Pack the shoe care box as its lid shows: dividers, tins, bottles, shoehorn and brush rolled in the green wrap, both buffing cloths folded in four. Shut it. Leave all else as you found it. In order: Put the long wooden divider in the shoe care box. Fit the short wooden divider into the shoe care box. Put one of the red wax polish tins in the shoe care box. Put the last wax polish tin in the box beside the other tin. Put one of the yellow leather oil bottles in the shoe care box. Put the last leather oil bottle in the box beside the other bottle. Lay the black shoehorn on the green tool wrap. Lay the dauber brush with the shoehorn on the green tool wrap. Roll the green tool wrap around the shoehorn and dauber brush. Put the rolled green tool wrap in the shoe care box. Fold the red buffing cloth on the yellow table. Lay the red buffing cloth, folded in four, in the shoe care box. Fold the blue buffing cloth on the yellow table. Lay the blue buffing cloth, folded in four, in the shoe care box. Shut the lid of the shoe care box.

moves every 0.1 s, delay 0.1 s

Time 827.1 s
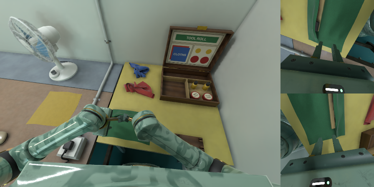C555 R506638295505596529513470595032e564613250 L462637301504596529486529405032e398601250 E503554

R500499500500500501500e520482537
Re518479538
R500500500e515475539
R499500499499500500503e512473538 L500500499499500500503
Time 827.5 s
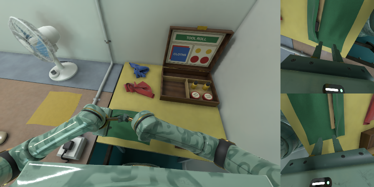C555 R507637295504595530514470594032e572605265 L462637301504596529486529405032e398601250 E503554

R498500494493500501500e507477530 L498500495494500501500
R497499489487500502500e503486518 L497500489488500502500
R497503485484500503500 L497503484485500503500
R496506482484500503500 L497506483484500503500
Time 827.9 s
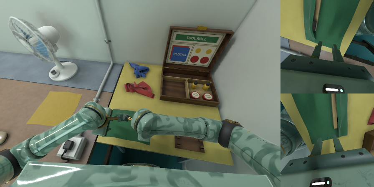C555 R506638292504598521514478597035e575597277 L461638298503598521486521403035e398601252 E503554

R497507484487500502500 L498507485486500502500
R498506489490500502500 L498506489490500501500
R499504494 Le502501499
R500501498498500500500
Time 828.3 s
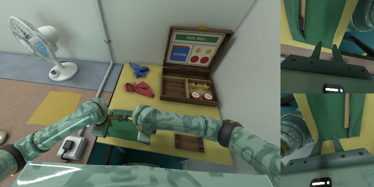C555 R505640286500600502514498599035e576597276 L460640292500600501486501401035e399600255 E503554

L500500499
L500500499
R500501500 L500501500
R501508498 L500507501
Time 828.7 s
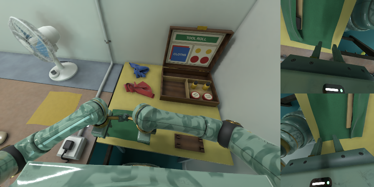C555 R505641286500600500514500599035e576597276 L460641292500600500486500401035e400601254 E503554

R502517497 L501515502
R502521496 L501518503
R502521497 L500518503500500500500
R502513498 L500512501
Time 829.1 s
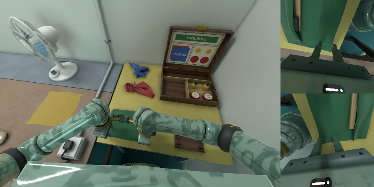C555 R505647285501600500514500599035e576600273 L460646293500600500486500401035e401602253 E503554

R501505499 L500504500500500500500
hold
hold
hold
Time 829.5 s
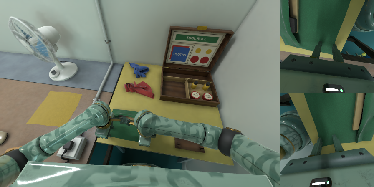C555 R506650284500600500514500599035e576601271 L460649293500600500486500401035e402603251 E503554

R500500500 L500501500
R500501500 L500502500
R500502500 L500502499
R500503500500500500497 L500502499
R500503499500500500508 L500502500
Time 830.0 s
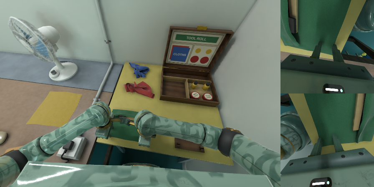C555 R506651285500600500514500599033e576601271 L460650293500600500486500401035e402603251 E503554

R500503500501500500494 L500503500500500500490
R501503501 L500503501499500500490
R501502502500500500493 L500503501499500500496
R501502504 L500502501
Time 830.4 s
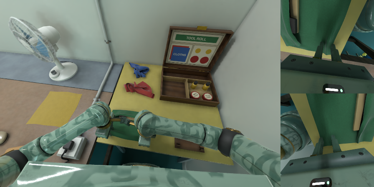C555 R506651285500600500514500599021e576601271 L461650294500600500486500401022e402603252 E503554

R501502504501500500495 L500502501499500500494
R501502503 L500502502
R501502503500500500494 L500502503500500500495
R501502504
